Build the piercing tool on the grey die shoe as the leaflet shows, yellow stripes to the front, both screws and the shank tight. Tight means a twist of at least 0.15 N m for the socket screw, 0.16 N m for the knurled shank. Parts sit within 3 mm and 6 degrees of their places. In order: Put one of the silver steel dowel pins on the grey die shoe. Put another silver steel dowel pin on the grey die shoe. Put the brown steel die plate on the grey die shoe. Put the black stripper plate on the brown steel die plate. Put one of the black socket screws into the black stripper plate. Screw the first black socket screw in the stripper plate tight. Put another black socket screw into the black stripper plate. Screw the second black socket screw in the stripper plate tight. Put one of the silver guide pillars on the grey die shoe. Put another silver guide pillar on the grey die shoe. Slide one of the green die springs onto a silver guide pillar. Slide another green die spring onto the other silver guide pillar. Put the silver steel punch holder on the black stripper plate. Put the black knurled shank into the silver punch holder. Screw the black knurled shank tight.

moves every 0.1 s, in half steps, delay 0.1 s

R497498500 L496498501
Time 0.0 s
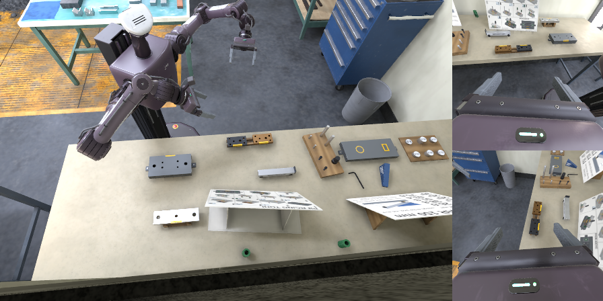C561 R487693409573565521533494406110e384681355 L526713499488552415401499513110e470703595

R497496500 L496496501
R497492500e502492499 L497492500e500488500
R497484500e500484500 L497484500e500478500
R497476500e500476500 L496476501e500472500
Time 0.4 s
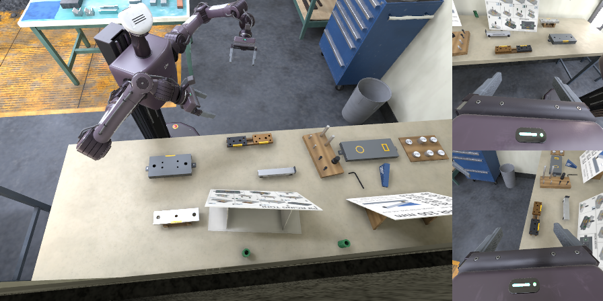C561 R487691409573565521533494406110e384679355 L526711499488552415401499513110e470701595

R497468500e503470500 L496468501e500466500
R497460500e503464500 L496460501e498456501
R497456500e503460500 L496456501e498450501
R497450500e506456501 L497448500e497444500
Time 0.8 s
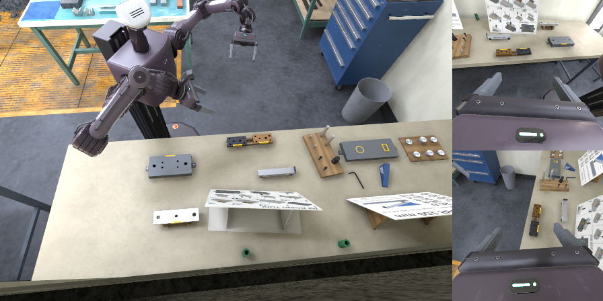C561 R487683409573565521533494406110e384671355 L525703499488552415401499513110e470692595

R496454501e503458500 L497456500e498450501
R497460500e502462499 L496462501e500458500
R497460500e502460499 L496458501e500456500
R497456500e503458500 L497454500e498450501
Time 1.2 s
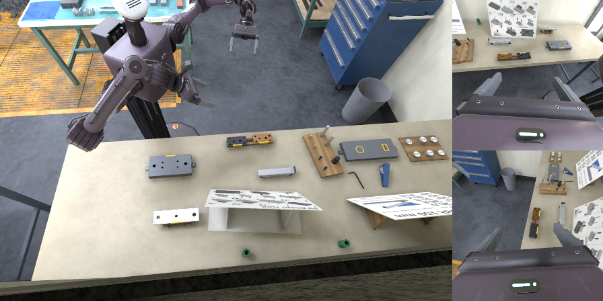C561 R487672410573565521533494406110e385662355 L526692499488552415401499513110e470683595

R497462500e500462500 L496460501e500456500
R497462500e502462499 L496462501e500458500
R497458500e502460499 L497458500e500454500
R497458500e502460499 L496460501e500454500
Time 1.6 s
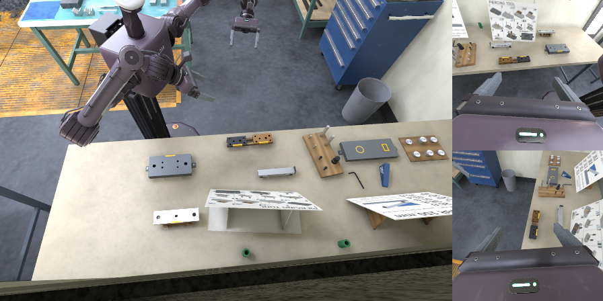C561 R487664409573565521533494406110e384653355 L526684499488552415401499513110e470674595

R496458501e502458499 L496458501e500454500
R496456501e500456500 L496454501e500452500
R496454498e503456500 L496456501e498450501
R496454498e503458500 L496454501e498450501
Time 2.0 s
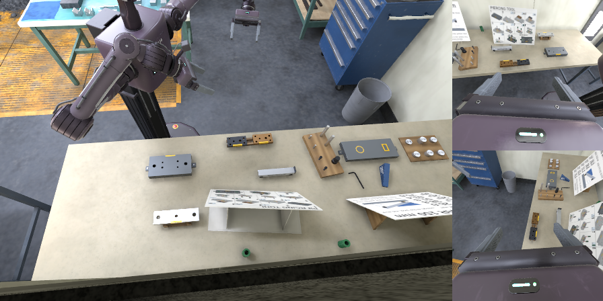C561 R487655409573566521533493406110e384644355 L526675499488552415401499513110e470664595

R497456500e503458500 L496456501e498452501
R497460500e503460500 L496460501e500456500
R497462500e502462499 L497460500e500458500
R497462500e502462499 L497462500e500458500
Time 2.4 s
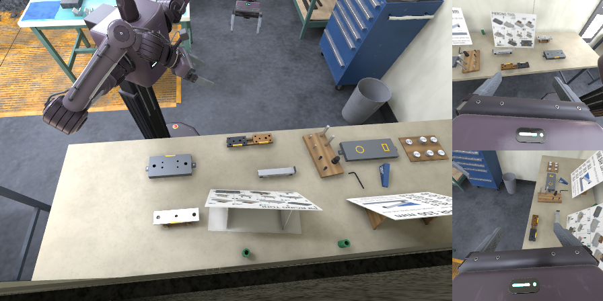C561 R487646409573566521533494406110e384635355 L526666499488552415401499513110e470655595

R497458500e503460500 L496460501e498454501
R497460500e503460500 L496460501e498456501
R496460501e503460500 L496458501e498454501
R496458501e502460499 L496458501e500454500
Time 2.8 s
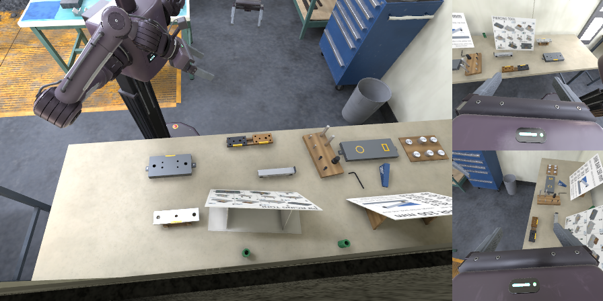C561 R487637409573566521533494406110e385626355 L526657499488552415401499513110e469647595

R497458500e502458499 L496458501e500454500
R497458500e502458499 L496460501e500454500
R497458500e502458499 L496456501e498452501
R496456498e500458500 L496456501e498450501
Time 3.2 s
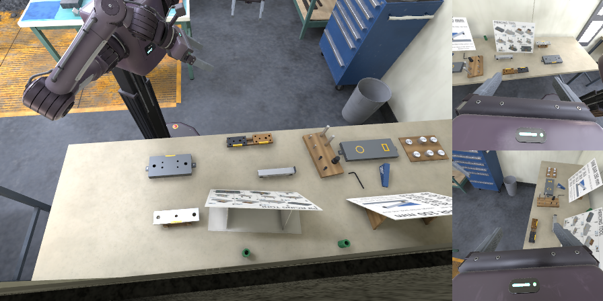C561 R487628410573565521533494406110e385616355 L526648499488552415401499513110e470637595

R496458498e500460500 L496456501e500454500
R496458501e503460500 L494460499e500454500
R496460501e503460500 L494460499e498456501
R497462500e502462499 L496462501e500458500
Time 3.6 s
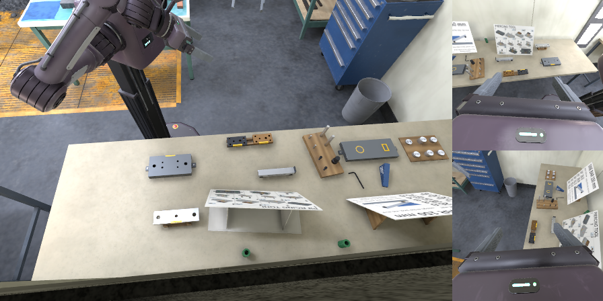C561 R487619410573566521533494406110e384608355 L526639499488552415401499513110e470628595

R497468500e500464497 L496468501e502464499
R497476500e499470498 L496474501e502470499
R496484498e500482500 L496484501
R496490498e503492500 L496492501
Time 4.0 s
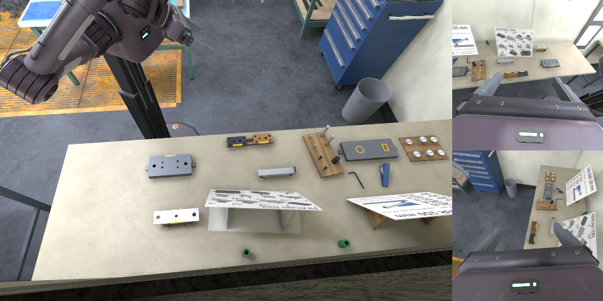C561 R487613409573566521533494406110e384601355 L526634499488552415401499513110e470623595

R497494500
hold
hold
hold
B500500497
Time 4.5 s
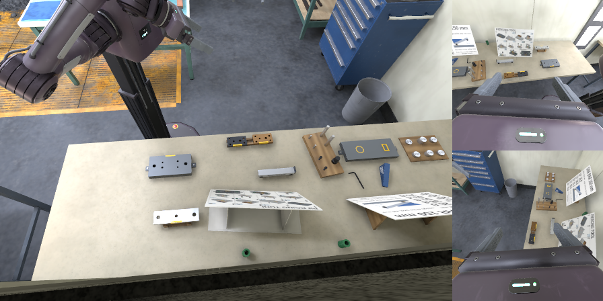C561 R487613409573566521533494406110e384601355 L526633499488552415401499513110e470623595

B501501491
B503503482
B504505472
B506506463
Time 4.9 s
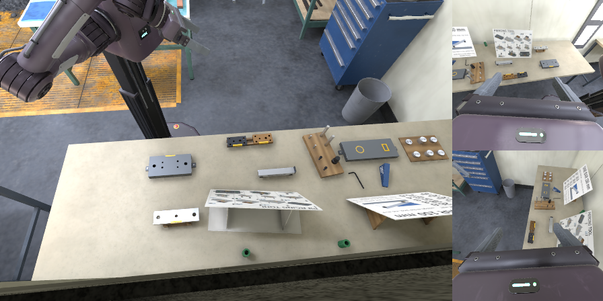C561 R484613405574565517528493404110e379601356 L527633493484552416402499518110e477623591

B507506455
B508507447
B509509441
B510510435
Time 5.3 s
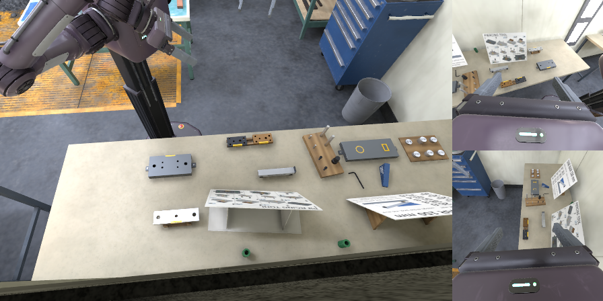C561 R476613394575566505513494401110e363601362 L532633473471552419406499534110e497623578

B510510430
B511510425
B512511423
B512511421
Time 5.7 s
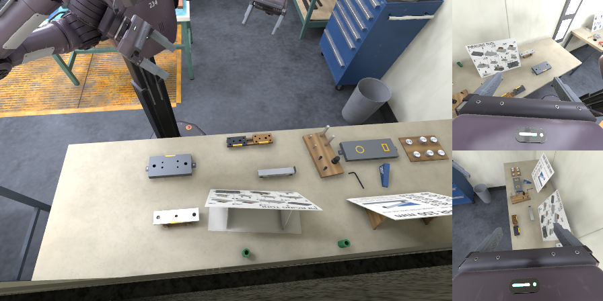C561 R459613380575565488490493401110e343601374 L532633445453552428416499554110e522623555

B512511420
B512511421
B512511422
R495498504 B512511424
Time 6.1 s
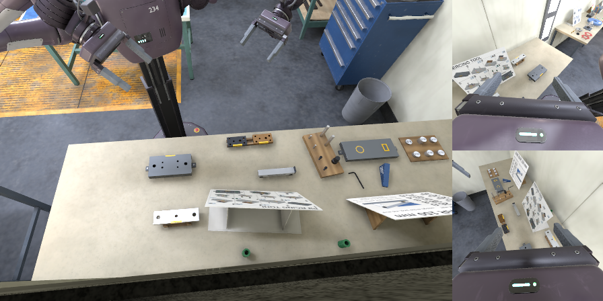C561 R437613368569566468463494407110e325601392 L524633411436552443434499575110e543623524

B511510428
B510510432
B509509438
B508508444
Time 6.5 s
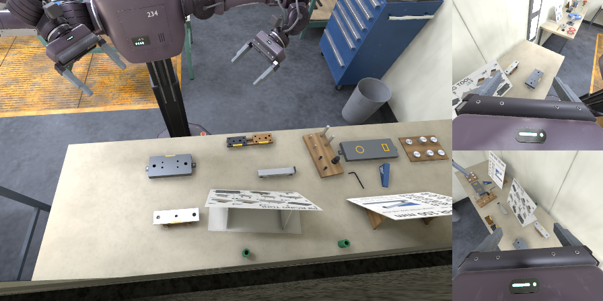C561 R420613365562566457447494415110e313601411 L514633390427552456448499586110e554623494

B507507452
B506506459
B505505468
B504503477
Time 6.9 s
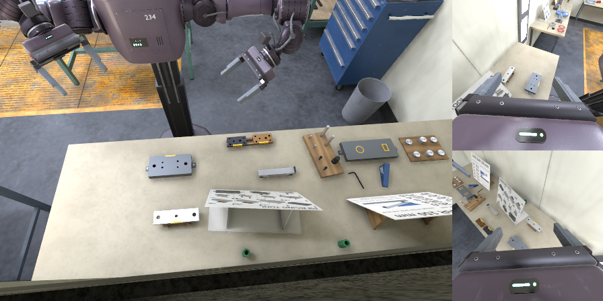C561 R407613364555565448436494423110e308601423 L504633376421552467460499592110e557623475

B502502486
hold
hold
B500500500
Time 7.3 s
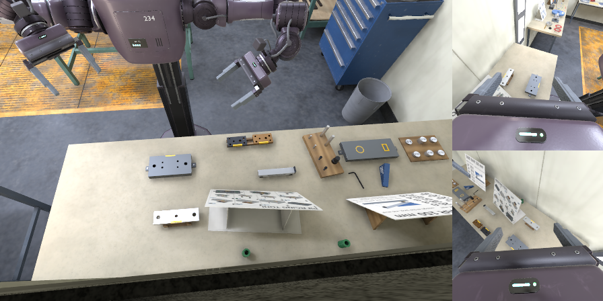C561 R406613364554565448435494424110e307601426 L502633375421552468462499592110e558623471

L500502503
L504508495503496500500
L509520486506490501500
L517534475507484500500
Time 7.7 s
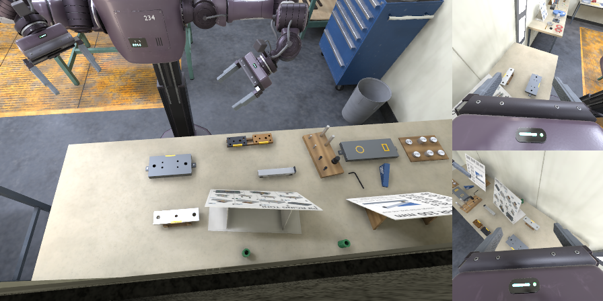C561 R406613364554566447435494424110e307601426 L504636373422552466459497591110e558623471

L527548465512476499500
L536562458516468501500
L545576454518462501500
L557592453520456500500
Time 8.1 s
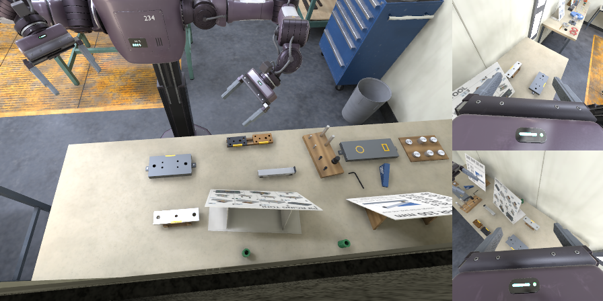C561 R406613364554566447435494424110e307601426 L512649363430556456440487579110e558623470

L570608453522450499500
L581622458523444501500
L591632468522438499500e499516498
Re500502497 L601640482523434498500e500520500
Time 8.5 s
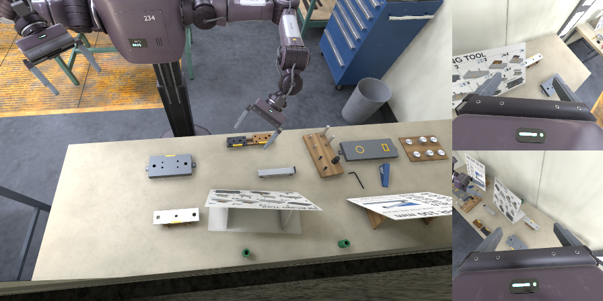C561 R406613364554566447435494424110e307601426 L529676353452565442414476545110e558625470

L612646499522430496500
L631658520522420493500
L631654542520422493500
L630636561516426488500
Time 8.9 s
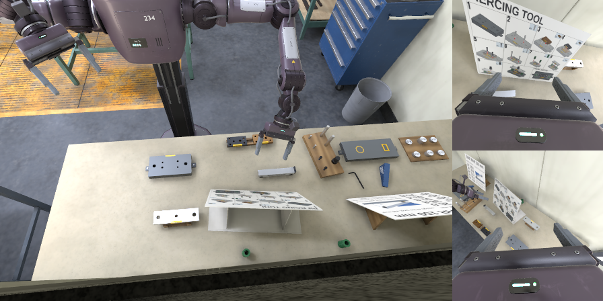C561 R406613364554565447435494424110e307601425 L556708356487576437404476490110e558627470

L628626579512428486500
L623610595508430484500e500512503
L617596607506434481500e502510499
L611574609502440479500
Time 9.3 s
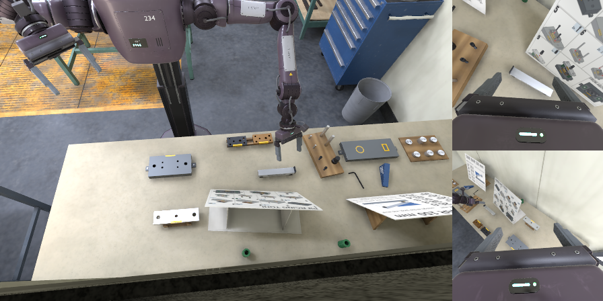C561 R406613364554566447435494424110e307601425 L582733374526580446419488443110e558629471

L608562619501440477500
L591546616498450477500
L576528606496458478500
L562518594496466481500
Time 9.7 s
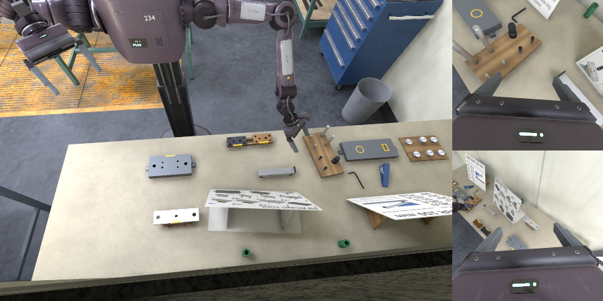C561 R406613364554566447435494424110e307601425 L603744399557573461446498416110e557631472

L550508577494472482500
L536502563495478484500
L525498547496486488500
L514498529498492494500
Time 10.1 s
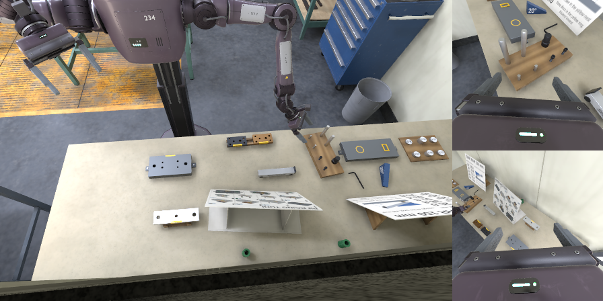C561 R406613364554566447435494424110e307601425 L612745413570564470461500408110e557632473

L507496512500496497500
hold
hold
hold
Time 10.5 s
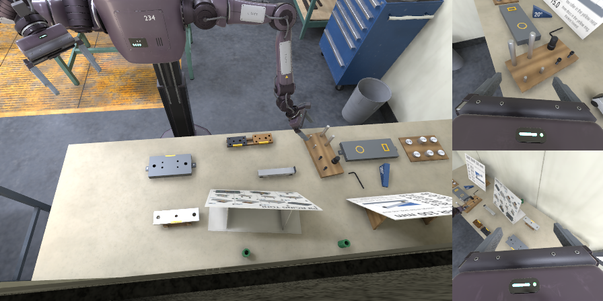C561 R406613364554566447435494424110e307601425 L613745414572563471462500407110e557632473

L497498502
L497498502500500500460
L497498502499500498460
L495496504499500498460
hold
L497496502500500500460
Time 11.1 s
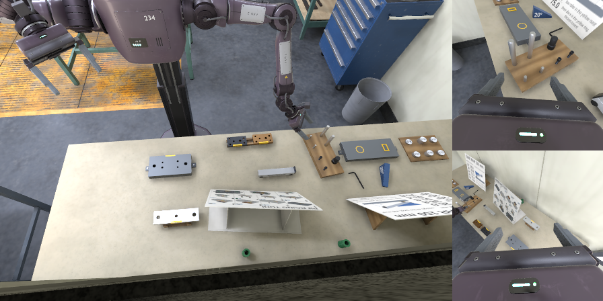C561 R406613364554566447435494424110e307601425 L613745415572563471462500407077e557632473

L497498502500500500460
L498496501500500500460
L498498501500500500465
hold
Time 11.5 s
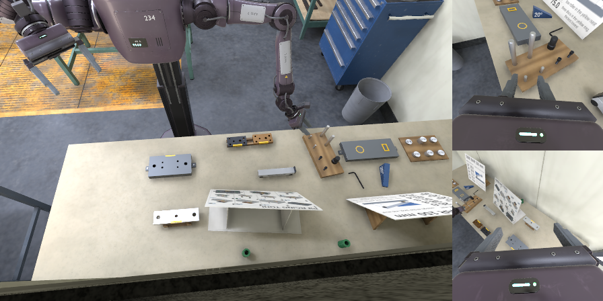C561 R406613364554566447435494424110e307601425 L613745415572563471462500407027e557632473

hold
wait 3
L495494504
hold
hold
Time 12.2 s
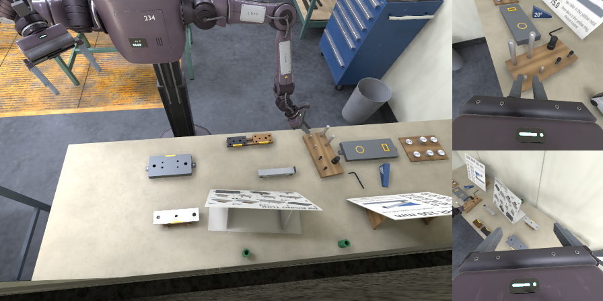C561 R406613364554566447435494424110e307601425 L613745415572563471462500407021e557631473

hold
hold
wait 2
L504508502
L511520502
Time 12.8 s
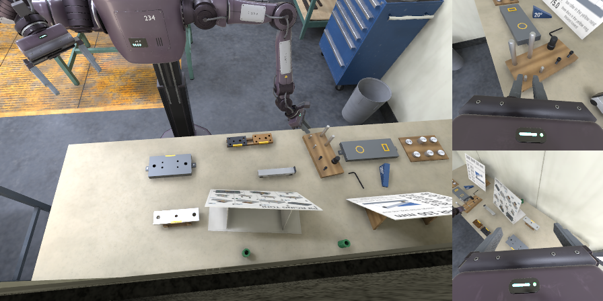C561 R406613364554566447435494424110e307601425 L613746415572563471462500407021e557632473

L516530498
L519536496
L519538496
L518536494
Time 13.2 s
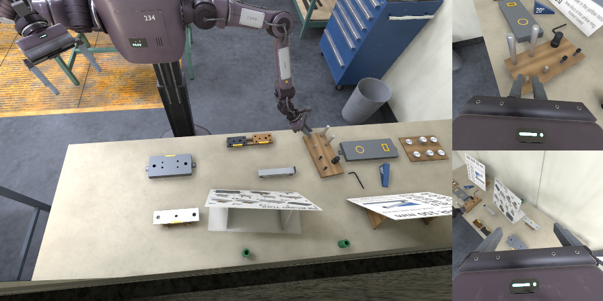C561 R406613364554566447435494424110e307601425 L618754414572563471462500407021e556642472

L515526494
L510518497
hold
hold
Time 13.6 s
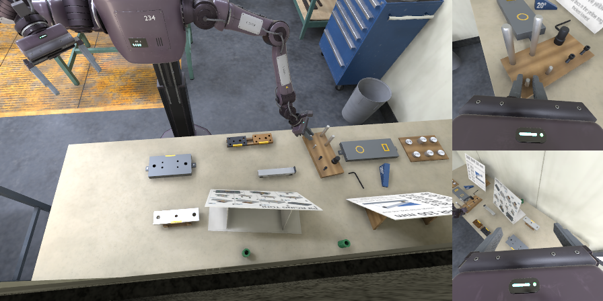C561 R406613364554566447435494424110e307601425 L620759413572563471462500407021e554648470

hold
L498498501500500500479
hold
L498498501
hold
